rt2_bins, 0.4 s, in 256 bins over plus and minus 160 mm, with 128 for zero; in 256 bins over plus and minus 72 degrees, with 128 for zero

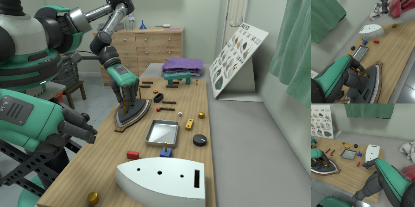R 419 -287 153, -17 57 -80, 98 2 -20, 96, tips 15 -9 124, 23 102 126, 7 103 125, -10 40 66, -21 39 60. L 444 -43 72, 2 -4 -100, -88 47 -3, 1, tips 14 -35 124, 17 -58 126, 6 -44 66, -10 -41 58, -21 -41 53. Base. Camera 669 -533 364, -21 85 -48, 98 21 -4

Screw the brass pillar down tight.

0 128 128 128 128 128 128 0 128 128 128 128 128 128 128 128 128 128 128 128 128 128 128 128 128 128 127 128 76 255 129 128 128 128 128 128 128 128 127 128 127 127 128 127 127 128 128 128
